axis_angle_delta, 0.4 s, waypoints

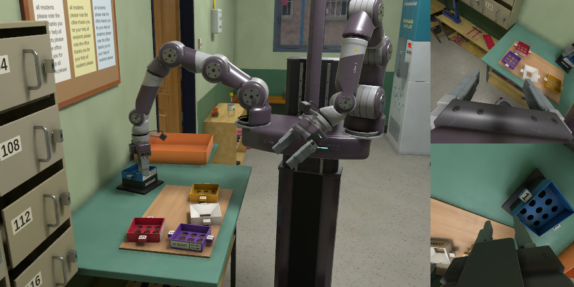R 132 -614 908, -2 1 -100, -70 -71 1, 47. L 336 -14 1110, 39 -64 -67, -81 -57 8, 94. Base. Camera 1483 212 1515, -89 -34 -30, -36 93 0

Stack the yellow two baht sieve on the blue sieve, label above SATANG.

right position: -1.4 4.2 0.0; rotation: -0.19 -0.12 -0.97 29.4
left rotation: -0.91 -0.36 -0.19 0.1
